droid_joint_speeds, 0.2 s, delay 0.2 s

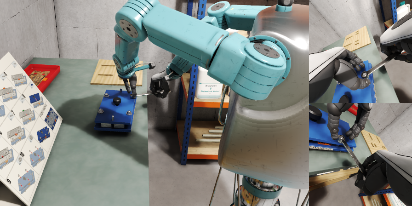R joints 90 30 -114 114 37 -83 118, 471 -139 41, 0 -1 -100, 94 -35 0, 0, tips 17 42 106, 20 51 108, 6 45 63. L joints 112 -3 -146 76 -17 4 165, 546 -54 80, -12 -18 -98, -75 66 -3, 33, tips 15 -22 124, 24 -70 125, 6 -71 125. Torso joints 316. Base. Camera -35 855 635, 41 -77 -49, -87 -49 5

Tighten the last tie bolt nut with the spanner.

[0.00, 0.00, 0.00, 0.00, 0.00, 0.00, 0.00, 1.00, 0.000, 0.000, 0.000, 0.000, 0.000, 0.000, 0.000, 0.000, 0.000, 0.00, 0.01, 0.00, 0.01, 0.00, -0.01, -0.01, 0.77, 0.001, -0.005, 0.000, 0.000, 0.004, 0.000, 0.000, 0.006, 0.000, 0.000, 0.000, 0.000, 0.00]
